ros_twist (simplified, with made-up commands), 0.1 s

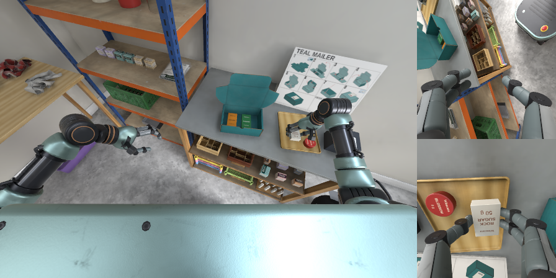R 509 -439 66, 16 2 -99, 15 99 4, 41, tips 0 -30 145, 12 29 147, -12 29 147. L 400 227 173, 28 -50 -82, -56 61 -56, 55, tips 0 37 146, 12 -35 146, -12 -35 146. Base. Head 0 60. Camera 119 0 687, 50 0 -87, 0 -100 0

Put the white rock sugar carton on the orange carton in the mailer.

right_twist: {linear: {x: 0.104, y: 0.079, z: 0.136}, angular: {x: 0.00, y: 0.00, z: 0.00}}
right_gripper: {position: 0.027}
right_thumb: {thumb_x: 0.000, thumb_y: 0.000, thumb_z: 0.000}
right_index: {index_x: 0.000, index_y: 0.000, index_z: 0.000}
right_middle: {middle_x: 0.000, middle_y: 0.000, middle_z: 0.000}
left_twist: {linear: {x: 0.000, y: 0.000, z: 0.000}, angular: {x: 0.00, y: 0.00, z: 0.00}}
left_gripper: {position: 0.055}
left_thumb: {thumb_x: 0.000, thumb_y: 0.000, thumb_z: 0.000}
left_index: {index_x: 0.000, index_y: 0.000, index_z: 0.000}
left_middle: {middle_x: 0.000, middle_y: 0.000, middle_z: 0.000}
cmd_vel: {linear: {x: 0.000, y: 0.000}, angular: {z: 0.00}}
head: {pan: 0.00, tilt: 0.00}
